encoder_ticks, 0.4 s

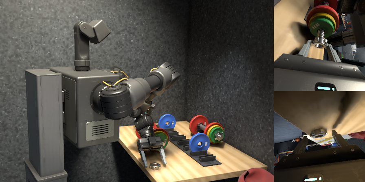R joints 103 -21 -134 110 -74 29 129, 334 -148 872, -16 -69 -71, 97 -23 0, 82. L joints 92 26 -136 55 -59 90 40, 515 247 916, -56 -71 -43, -72 17 67, 55. Torso joints 721. Base. Camera -422 -1141 1436, 54 82 -18, 84 -54 2
3217,1813,527,3297,1206,2374,3521,82,3090,2340,505,2678,1379,3069,2504,55,721,0,0,2048

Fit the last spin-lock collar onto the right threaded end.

3211,1811,522,3290,1206,2372,3517,42,3089,2338,501,2675,1383,3076,2504,46,721,0,0,2048
